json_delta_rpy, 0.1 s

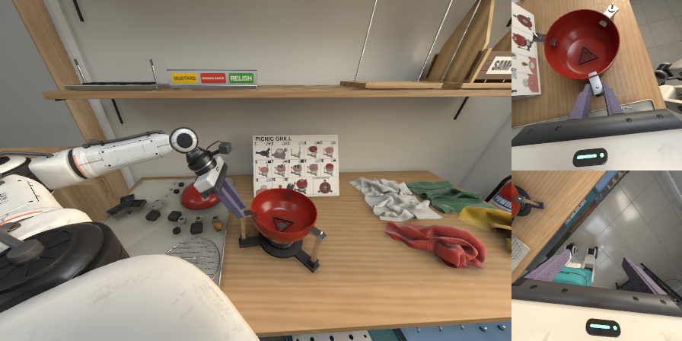R 336 -161 1258, 0 0 -100, 0 -100 0, 128. L 347 404 1013, 37 -33 -87, -67 -74 0, 29. Base. Head 50 30. Camera 128 69 1381, 56 66 -50, 77 -64 0

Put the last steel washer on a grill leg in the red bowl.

{"left": {"position": {"x": -0.1, "y": -0.1, "z": 9.0}, "rotation": {"roll": 0.0, "pitch": -0.1, "yaw": 1.0}, "grip": 0.27}}
